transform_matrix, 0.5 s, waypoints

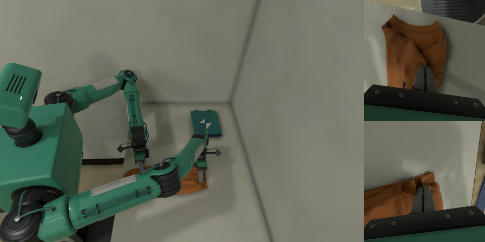R 672 -45 25, -5 -57 -82, -7 -81 58, 2. L 381 64 39, -4 -42 -91, 9 90 -42, 2. Base. Camera 428 -515 1018, 18 66 -73, 97 -22 4
right matrix: 0.996 -0.067 -0.053 0.672 -0.085 -0.814 -0.574 -0.045 -0.005 0.577 -0.817 0.025; gripper: 0.002
left matrix: -0.995 0.088 -0.038 0.381 0.096 0.904 -0.418 0.064 -0.002 -0.419 -0.908 0.039; gripper: 0.002
base: 0.000 0.000 0.000

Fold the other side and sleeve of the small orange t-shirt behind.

right matrix: 0.996 -0.067 -0.052 0.672 -0.085 -0.814 -0.574 -0.044 -0.004 0.576 -0.817 0.025; gripper: 0.000
left matrix: -0.996 0.085 -0.037 0.378 0.093 0.908 -0.409 0.073 -0.001 -0.411 -0.912 0.039; gripper: 0.000
